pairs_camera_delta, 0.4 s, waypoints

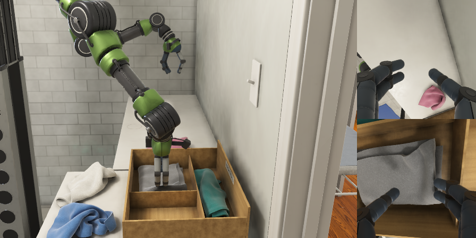R -53 171 1121, -3 89 45, 5 45 -89, 56, tips 0 -37 145, 12 36 146, -12 36 147. L -24 -233 1753, 5 95 30, 90 8 -44, 40, tips 0 29 145, 12 -28 147, -12 -28 147. Base. Camera 602, 1 -95 -32

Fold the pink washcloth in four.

R: position x=+0 y=-27 z=-9 rotation rx=-0.2 ry=+0.1 rz=+0.0 grip=+1 thumb thumb_x=+0 thumb_y=+0 thumb_z=+0 index index_x=+0 index_y=+0 index_z=+0 middle middle_x=+0 middle_y=+0 middle_z=+0 | L: position x=+0 y=-27 z=-9 rotation rx=-0.2 ry=-0.1 rz=+0.0 grip=-1 thumb thumb_x=+0 thumb_y=+0 thumb_z=+0 index index_x=+0 index_y=+1 index_z=+0 middle middle_x=+0 middle_y=+0 middle_z=+0 | base forward=+0 left=+0 turn_left=+0.0
